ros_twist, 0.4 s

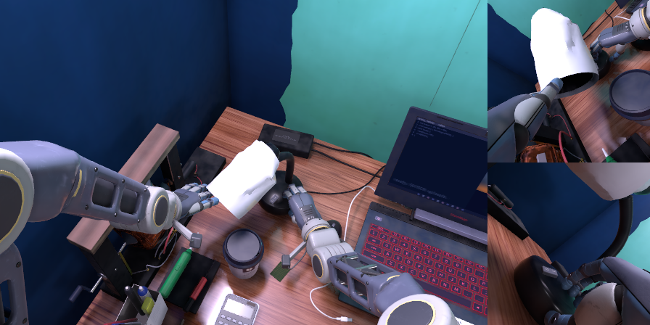R 832 9 32, 43 41 -81, 58 56 59, 31, tips 13 22 104, 18 65 105, 4 66 105, -10 58 102. L 621 144 179, -10 -7 -99, -99 -9 11, 23, tips 46 -88 63, 22 -118 85, 3 -128 86, -15 -122 82. Camera 311 -130 952, 52 26 -81, 44 -90 -1

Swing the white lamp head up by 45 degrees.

right_twist: {linear: {x: 0.000, y: 0.000, z: 0.000}, angular: {x: 0.00, y: 0.00, z: 0.00}}
right_gripper: {position: 0.017}
right_thumb: {thumb_x: 0.000, thumb_y: 0.000, thumb_z: 0.000}
right_index: {index_x: 0.000, index_y: 0.000, index_z: 0.000}
right_middle: {middle_x: 0.000, middle_y: 0.000, middle_z: 0.000}
right_ring: {ring_x: 0.000, ring_y: 0.000, ring_z: 0.000}
left_twist: {linear: {x: 0.009, y: -0.002, z: 0.069}, angular: {x: 0.00, y: 0.00, z: 0.00}}
left_gripper: {position: 0.024}
left_thumb: {thumb_x: -0.002, thumb_y: 0.000, thumb_z: 0.006}
left_index: {index_x: 0.000, index_y: 0.000, index_z: 0.000}
left_middle: {middle_x: 0.000, middle_y: -0.002, middle_z: -0.001}
left_ring: {ring_x: 0.000, ring_y: 0.000, ring_z: 0.000}
